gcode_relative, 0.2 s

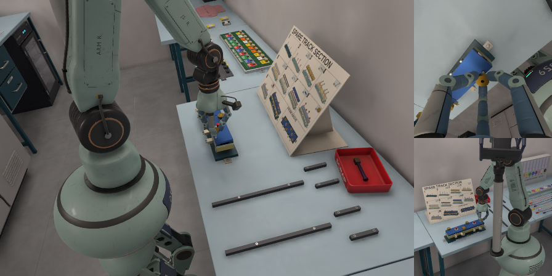R 279 109 108, 0 0 -100, -98 -21 0, 18, tips 0 -17 146, 14 8 146, -16 9 147. Base. Camera 179 -620 677, 7 77 -63, 97 -20 -13

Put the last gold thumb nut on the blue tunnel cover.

G91 G1 X-0.6 Y-0.8 Z-2.7 A0.0 B0.0 C0.0 S3.9
